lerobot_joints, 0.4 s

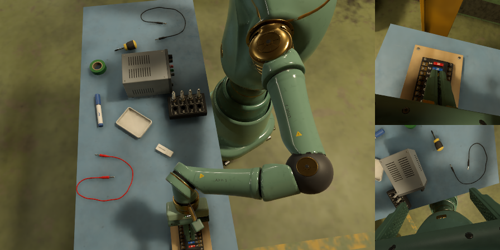R joints 133 18 -95 95 -94 114 -141, 411 -37 1191, 0 0 -100, 0 -100 0, 110. L joints 71 101 -89 109 78 -95 -35, 294 666 914, -7 60 -80, 99 10 -1, 3. Torso joints 313. Base. Camera 299 686 1759, -1 -40 -92, -100 2 0
{"right_j1.pos": 133.4, "right_j2.pos": 18.1, "right_j3.pos": -94.8, "right_j4.pos": 95.3, "right_j5.pos": -93.7, "right_j6.pos": 114.3, "right_j7.pos": -140.9, "right_grip.pos": 100, "left_j1.pos": 71.4, "left_j2.pos": 100.5, "left_j3.pos": -88.7, "left_j4.pos": 109.1, "left_j5.pos": 78.2, "left_j6.pos": -94.6, "left_j7.pos": -34.5, "left_grip.pos": 2, "t1.pos": 312.9, "forward.pos": 0.0, "left.pos": 0.0, "turn_left.pos": 0.0}

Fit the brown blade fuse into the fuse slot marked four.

{"right_j1.pos": 133.8, "right_j2.pos": 18.0, "right_j3.pos": -94.8, "right_j4.pos": 95.0, "right_j5.pos": -93.7, "right_j6.pos": 114.6, "right_j7.pos": -141.1, "right_grip.pos": 100, "left_j1.pos": 73.1, "left_j2.pos": 103.4, "left_j3.pos": -77.0, "left_j4.pos": 118.5, "left_j5.pos": 93.3, "left_j6.pos": -113.4, "left_j7.pos": -27.7, "left_grip.pos": 75, "t1.pos": 310.9, "forward.pos": 0.0, "left.pos": 0.0, "turn_left.pos": 0.0}
